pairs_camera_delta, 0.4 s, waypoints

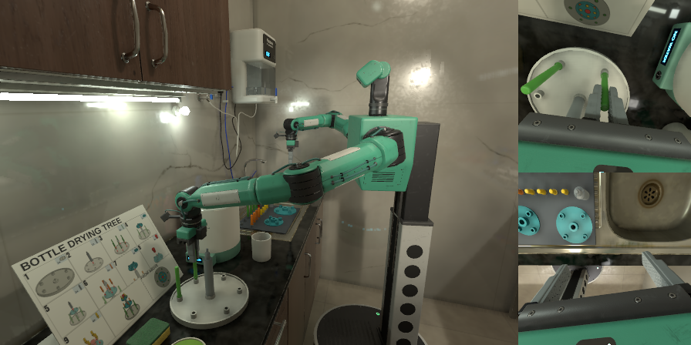R 191 -77 1667, 2 97 23, 16 -23 96, 110. L -220 287 944, 1 97 24, 33 -23 92, 11. Base. Camera 609, -2 -97 -23

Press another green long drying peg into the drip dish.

R: position x=-1 y=-1 z=+0 | L: position x=+2 y=+17 z=+4 rotation rx=+0.1 ry=+0.6 rz=+0.0 grip=-11 | base forward=+0 left=+0 turn_left=+0.0
